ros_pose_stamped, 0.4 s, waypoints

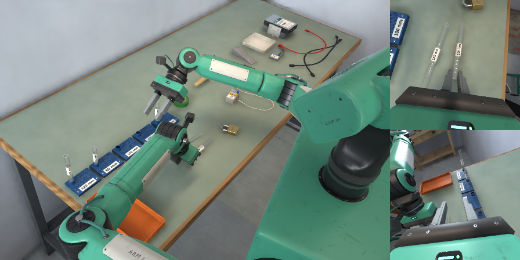R 587 -289 144, 11 82 -56, 96 -24 -15, 40. L 447 -287 17, -9 -49 -87, -98 17 0, 13. Camera 143 459 900, 27 -68 -68, -89 -45 10
right_pose: {position: {x: 0.5865, y: -0.2888, z: 0.1440}, orientation: {x: -0.716, y: -0.516, z: -0.325, w: 0.340}}
right_gripper: {position: 0.0402}
left_pose: {position: {x: 0.4468, y: -0.2869, z: 0.0170}, orientation: {x: 0.620, y: -0.740, z: 0.167, w: 0.199}}
left_gripper: {position: 0.0129}

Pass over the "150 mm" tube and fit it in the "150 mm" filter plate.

right_pose: {position: {x: 0.5572, y: -0.2937, z: 0.1385}, orientation: {x: -0.745, y: -0.404, z: -0.339, w: 0.408}}
left_pose: {position: {x: 0.4535, y: -0.2770, z: 0.0588}, orientation: {x: 0.621, y: -0.731, z: 0.187, w: 0.211}}
left_gripper: {position: 0.0000}
